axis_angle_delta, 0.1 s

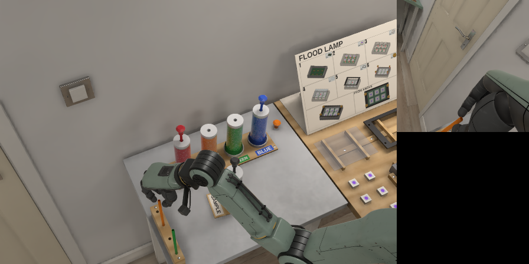R 445 494 201, 5 6 -100, 60 79 8, 6, tips 19 38 149, 21 73 150, 8 52 90, -13 48 80. Camera -217 495 1339, 60 -11 -79, -21 -98 -2

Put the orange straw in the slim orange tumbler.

position: 0.1 -0.1 -1.1; rotation: 0.30 -0.77 -0.56 0.1; gripper: 0.0; thumb: 0.0 0.4 0.0; index: 0.1 -0.5 0.0; middle: -0.1 0.0 0.0; ring: 0.0 0.0 -0.1
